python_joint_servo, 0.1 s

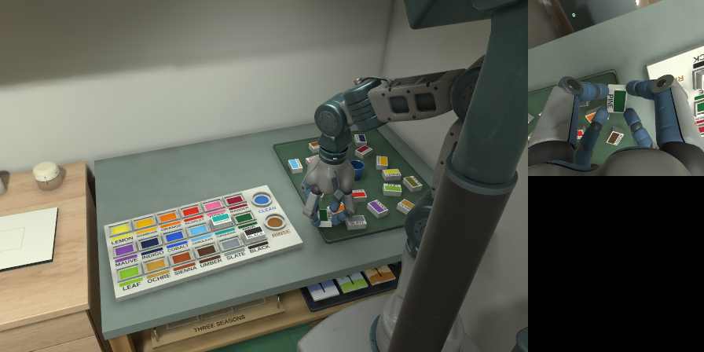R joints 46 -72 -9 135 0 54 4, 399 -7 66, 1 0 -100, 92 39 1, 40, tips 0 -28 156, 34 0 157, 0 31 157, -30 0 157. Torso joints 529. Base. Camera -250 427 774, 72 -31 -62, -39 -92 0
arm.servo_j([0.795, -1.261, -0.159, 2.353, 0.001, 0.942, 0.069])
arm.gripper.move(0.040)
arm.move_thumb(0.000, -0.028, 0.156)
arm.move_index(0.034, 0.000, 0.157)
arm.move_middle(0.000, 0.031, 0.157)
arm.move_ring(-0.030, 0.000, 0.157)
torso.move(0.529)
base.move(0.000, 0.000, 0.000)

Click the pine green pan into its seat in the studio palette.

arm.servo_j([0.692, -1.230, -0.060, 2.228, 0.004, 0.969, 0.457])
arm.gripper.move(0.025)
arm.move_thumb(0.000, -0.019, 0.153)
arm.move_index(0.015, 0.001, 0.150)
arm.move_middle(0.000, 0.011, 0.149)
arm.move_ring(-0.011, 0.000, 0.149)
